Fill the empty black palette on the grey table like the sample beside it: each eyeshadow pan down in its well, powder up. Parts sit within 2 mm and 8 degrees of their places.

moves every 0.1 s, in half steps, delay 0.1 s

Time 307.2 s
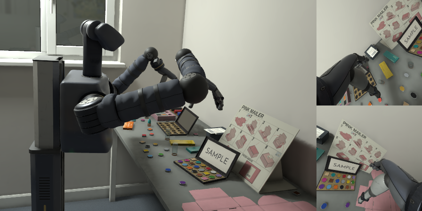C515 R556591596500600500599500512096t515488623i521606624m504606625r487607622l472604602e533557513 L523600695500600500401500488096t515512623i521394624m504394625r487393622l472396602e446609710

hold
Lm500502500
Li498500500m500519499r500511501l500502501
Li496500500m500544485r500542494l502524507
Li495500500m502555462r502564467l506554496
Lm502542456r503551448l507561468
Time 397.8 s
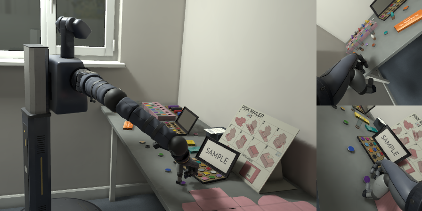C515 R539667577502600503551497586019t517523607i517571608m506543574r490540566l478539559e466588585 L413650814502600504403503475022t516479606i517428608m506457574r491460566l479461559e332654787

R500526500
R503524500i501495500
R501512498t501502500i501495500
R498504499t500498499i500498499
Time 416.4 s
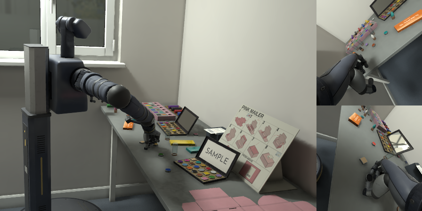C515 R500671676501600503526497596013t518526607i518566608m506543574r490540566l478539559e468585587 L413650814502600504403503475022t516479606i517428608m506457574r491460566l479461559e331654787

Rm500500498r500500499l501500499
R500502500r500501498l501500498
Rt500502500i500498500m500500497
Rr500501498l500500498
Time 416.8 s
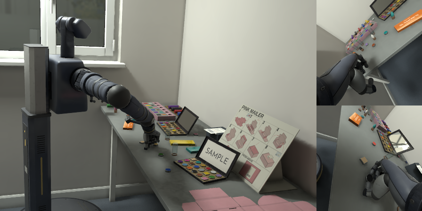C515 R500671676501600503526497596014t517525606i518565607m506543572r490540564l479539558e468585587 L413650814502600504403503475022t516479606i517428608m506457574r491460566l479461559e331654787

R500498500t501502500
R500490500
R500476503r500500499
R504458517
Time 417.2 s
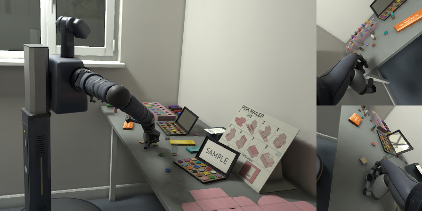C515 R500670676501600503526497596012t518527606i517565608m506543571r490541563l479539557e468585587 L413651814502600504403503475022t516479606i517428608m506457574r491460566l479461559e331654787

R507450535
R515458568
R521472595500498500500
R528478606500496500500
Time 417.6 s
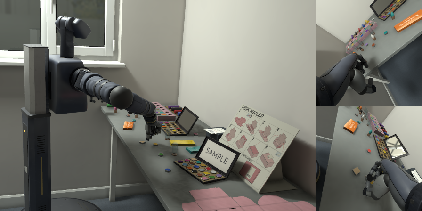C515 R502661686501600503526497596012t518527606i517565608m506543571r490541562l479539556e471586589 L412650814502600504403503475022t516479606i517428608m506457574r491460566l479461559e331654787

R528480606500494500500e581524575
R529480607501494498500
R533482605501494498500
R535498604
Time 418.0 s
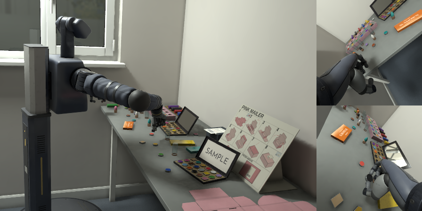C515 R509657709501600503522497597012t518527606i517565608m506543571r490541562l479539556e488592605 L413650814502600504403503475022t516479606i517428608m506457574r491460566l479461559e331654787

R538510604500500500500
R538516604500504500500
R539516602501506498500e537516598
R543510600501506498500e530510600
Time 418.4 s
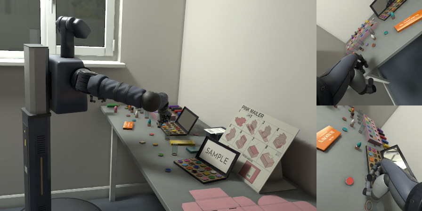C515 R517659731500600503523497597012t518527606i517565608m506543571r490541562l479539556e500597626 L413650814502600505403503475022t516479606i517428608m506457574r491460566l479461559e331654787

R543506595501506498500
R532518573
R520534544
R510534516501502498500
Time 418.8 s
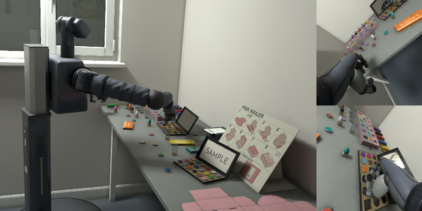C515 R525662749500600503526497597012t518527606i517565608m506543571r490541562l479539556e505599645 L413651815502600504403503475022t516479606i517428608m506457574r491460566l479461559e331654787

R504522501
R500512497
hold
R500500500
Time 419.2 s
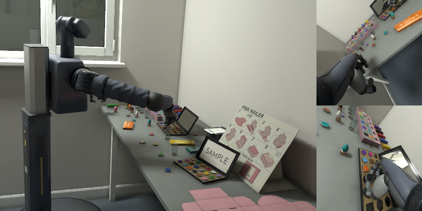C515 R526666750501600503526496596012t518527606i517565608m506543571r490541562l479539556e505602648 L413650814502600504403503475022t516479606i517428608m506457574r491460566l479461559e331654787

hold
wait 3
R500504500
R501508498
R500510497
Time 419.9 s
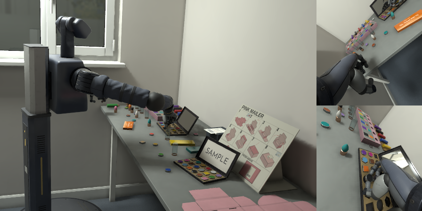C515 R526667750501600504526496596012t518527606i517565608m506543571r490541562l479539556e505602648 L413650814502600504403503475022t516479606i517428608m506457574r491460566l479461559e331654787

R500508497
R500504500
hold
hold
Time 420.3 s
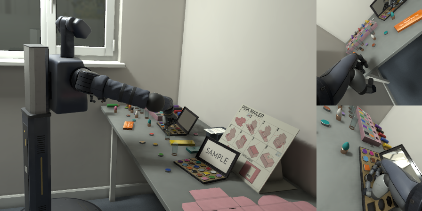C515 R526668750501600504526496596012t518527606i517565608m506543571r490541562l479539556e505603648 L413650814502600504403503475022t516479606i517428608m506457574r491460566l479461559e331654787

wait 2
Ri500499500
Rt500498500i500502500
Rt500496501i500503500
Rt500495502i500504500
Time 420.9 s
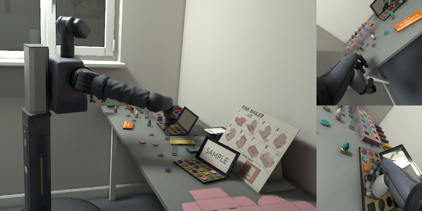C515 R526668750501600504526496596014t518526606i517566608m506543571r490541562l479539556e505603648 L413650814502600504403503475022t516479606i517428608m506457574r491460566l479461559e331654787

Rt499497500i499505500m500500501r500500501
Rt499499499m500500502r500500502l500500502
hold
Rm500500502r500500502
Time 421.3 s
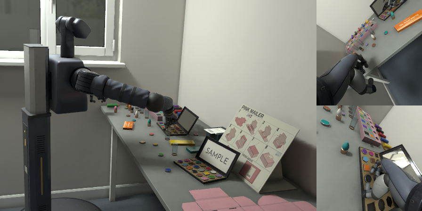C515 R526668750501600504526496596020t517522606i517571608m506543572r490541564l479539557e505603648 L413650814502600504403503475022t516479606i517428608m506457574r491460566l479461559e331654787

R500496500i500500499
R500492500
R498484499l500500501
R498474493r500499501
R498458487m500500501
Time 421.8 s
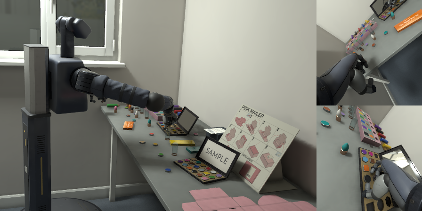C515 R526667750501600503526496596020t517522606i517571607m506543573r490541565l478539559e505602648 L413651814502600504403503475022t516479606i517428608m506457574r491460566l479461559e331654787

R496450468500502500500
R491450440500504500500e494470437
R488456416500506500500e485468413
R487466402e476474405
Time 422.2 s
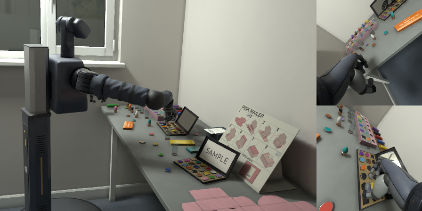C515 R525657743501600504528496596020t517522606i517571607m506543574r490540566l478539559e505598640 L413651815502600504403503475022t516479606i517428608m506457574r491460566l479461559e331654787

R488474395499504502500e467478403
R488482392499504502500
R489486390
R490492389500502500500
